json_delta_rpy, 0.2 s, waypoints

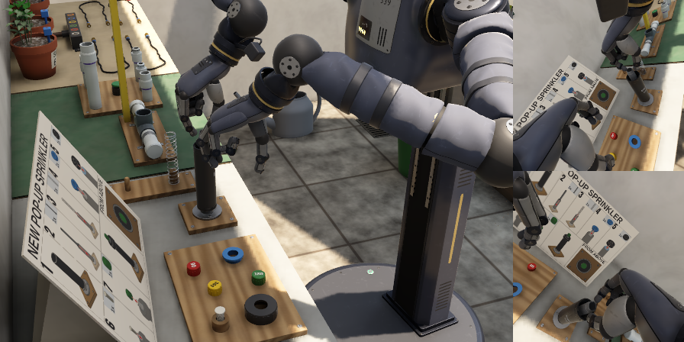R 508 14 982, -4 0 -100, 99 -13 -4, 10, tips 15 28 124, 16 63 125, 6 44 71, -10 40 63, -21 39 57. L 516 198 1007, 0 0 -100, -70 71 0, 60, tips 15 -9 124, 24 -84 125, 6 -85 125, -10 -40 66, -21 -39 60. Base. Camera 880 1049 1546, -36 -78 -52, -90 43 -1

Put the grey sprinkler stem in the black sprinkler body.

{"right": {"position": {"x": 5.3, "y": -30.9, "z": 12.7}, "rotation": {"roll": 0.1, "pitch": -0.3, "yaw": 0.0}, "grip": 0.25, "thumb": {"thumb_x": 0.0, "thumb_y": -9.5, "thumb_z": 0.0}, "index": {"index_x": 0.0, "index_y": 11.6, "index_z": 0.0}, "middle": {"middle_x": 0.0, "middle_y": 0.0, "middle_z": 1.5}, "ring": {"ring_x": -0.1, "ring_y": 0.1, "ring_z": 0.7}, "little": {"little_x": 0.0, "little_y": 0.0, "little_z": 1.0}}, "left": {"position": {"x": -0.1, "y": -0.2, "z": -0.1}, "thumb": {"thumb_x": 0.1, "thumb_y": 0.6, "thumb_z": 0.0}, "index": {"index_x": 0.0, "index_y": 0.1, "index_z": 0.0}, "middle": {"middle_x": 0.0, "middle_y": -0.6, "middle_z": 0.0}, "ring": {"ring_x": -0.2, "ring_y": -0.1, "ring_z": -0.1}, "little": {"little_x": 0.6, "little_y": 0.0, "little_z": 0.2}}, "base": {"forward": 0.1, "left": 0.0, "turn_left": 0.0}}
